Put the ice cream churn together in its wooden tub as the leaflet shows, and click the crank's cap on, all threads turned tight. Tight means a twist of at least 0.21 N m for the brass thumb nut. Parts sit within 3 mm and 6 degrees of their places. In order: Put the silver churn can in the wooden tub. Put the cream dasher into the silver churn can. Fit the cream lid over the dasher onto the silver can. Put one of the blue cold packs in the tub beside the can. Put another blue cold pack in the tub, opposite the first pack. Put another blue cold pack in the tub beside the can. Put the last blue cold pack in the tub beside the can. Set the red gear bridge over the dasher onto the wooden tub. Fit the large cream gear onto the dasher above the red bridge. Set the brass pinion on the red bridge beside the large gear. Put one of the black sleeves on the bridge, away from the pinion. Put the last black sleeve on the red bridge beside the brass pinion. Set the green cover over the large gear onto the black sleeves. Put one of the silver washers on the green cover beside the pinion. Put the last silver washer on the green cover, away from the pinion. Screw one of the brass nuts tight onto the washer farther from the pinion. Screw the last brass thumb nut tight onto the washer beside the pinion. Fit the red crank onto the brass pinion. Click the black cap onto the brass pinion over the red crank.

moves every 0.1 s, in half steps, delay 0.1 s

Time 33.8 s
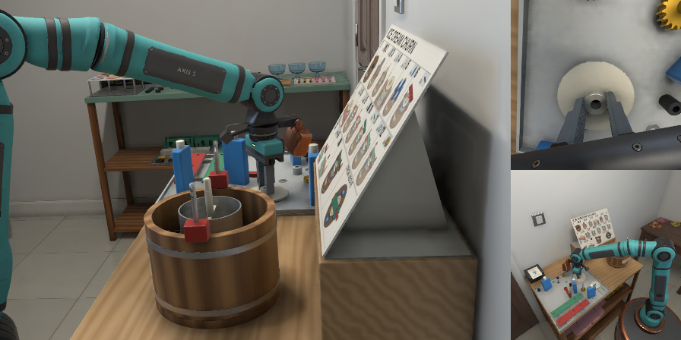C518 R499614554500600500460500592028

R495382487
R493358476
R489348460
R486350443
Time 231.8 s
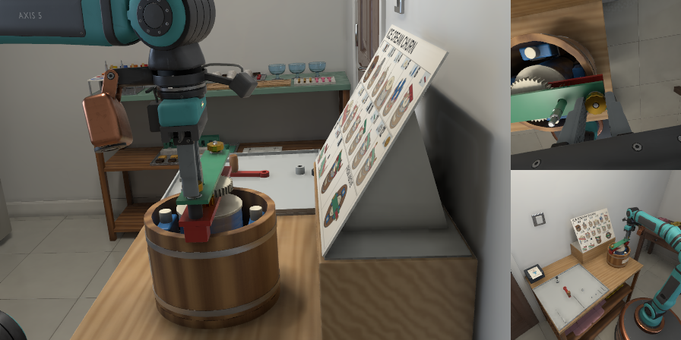C518 R475564426500600500491500400026

R498500501502508499500
hold
hold
hold
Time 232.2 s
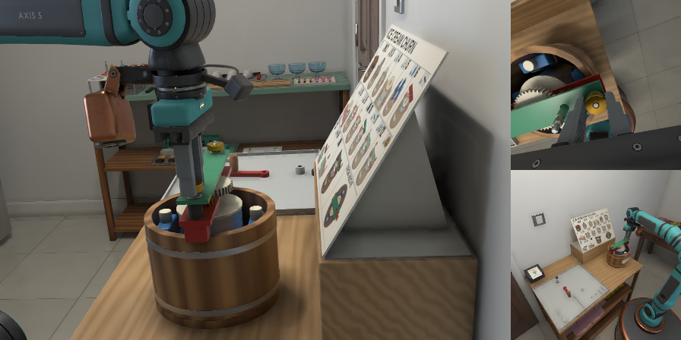C518 R475564426500600500480500402026

R498500501500466500510
R498500501500428500508
R498500501500390500500
R498498501500372500500
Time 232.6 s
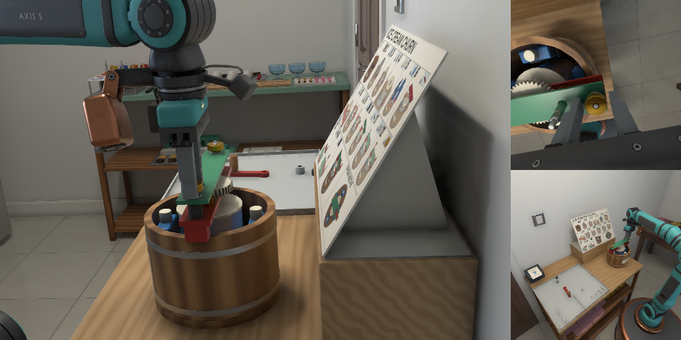C518 R475564426500600500503500400036

R498498501500362500500
R498498501500358500500
R498498501499358498500
R497498499499358498500
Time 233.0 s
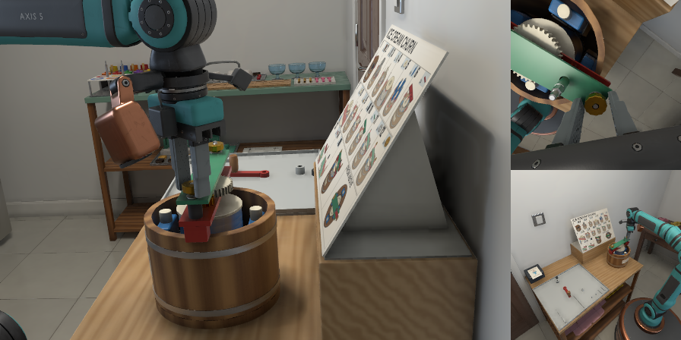C518 R475564426499600500573501431034

R497498499499358498500
R497498499500358500500
R498498501500358500500
R498498501500358500500
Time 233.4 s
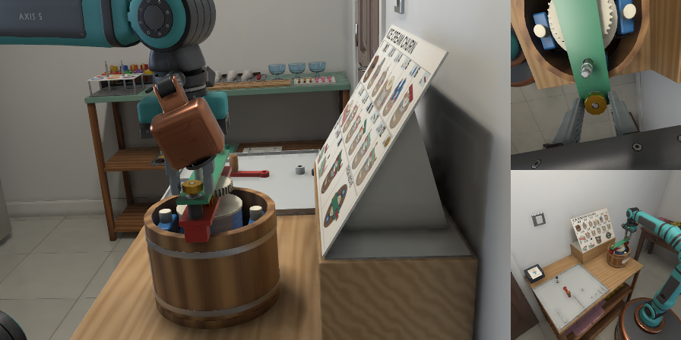C518 R475564426500600500600500507034

R498496501501358497500
R498496501501358497500
R498498501501358497500
R498498501500358500500
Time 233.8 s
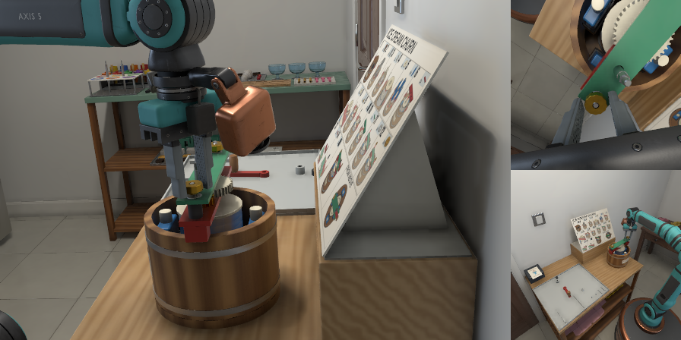C518 R475564426500600500563500578034

R498498501500358500500
R498498501500358500500
R498498501500358500500
R498498501499358498500
